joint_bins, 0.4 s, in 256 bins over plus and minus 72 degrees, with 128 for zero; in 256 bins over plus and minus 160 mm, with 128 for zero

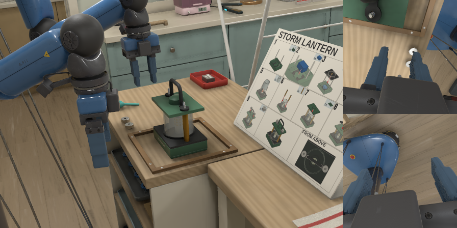R joints 27 -13 128 0 -114 -27, 312 -334 160, 1 0 -100, 0 -100 0, 94. L joints -28 5 110 0 -114 -47, 413 37 166, 3 -1 -100, -97 -25 -2, 36. Torso joints 841. Base. Camera 404 -1068 539, 6 91 -40, 99 -10 -8

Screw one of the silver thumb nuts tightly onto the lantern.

128 128 128 128 128 128 255 135 111 126 128 145 122 99 128 128 128 128
